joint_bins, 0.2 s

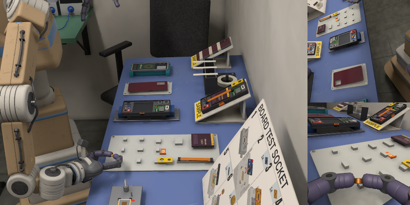R joints -38 59 -49 59 78 51 169, 172 -477 39, 83 50 -24, 53 -84 9, 7, tips 0 -13 129, 0 11 130. L joints 72 39 -47 125 -76 18 143, 296 65 302, -10 -74 -67, -83 43 -35, 126, tips 0 75 146, 0 -74 147. Torso joints 586. Base. Camera -22 -1456 800, 27 81 -51, 93 -35 -6

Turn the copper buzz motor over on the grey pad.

124 111 159 119 109 152 133 0 128 128 128 128 128 128 128 128 128 128 128 128 128 255 128 128 128 128 128 128 128 128 128 128
